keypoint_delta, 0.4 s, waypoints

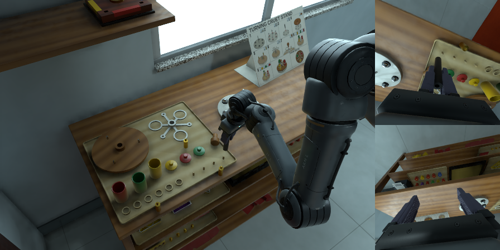R 631 779 767, -23 91 35, -84 0 -54, 94. L 149 806 685, -12 98 13, -74 0 -67, 19. Base. Camera 923, 0 73 68, 100 0 0

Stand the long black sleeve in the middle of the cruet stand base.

R500500501 L548435637514501510486501485 B500500500
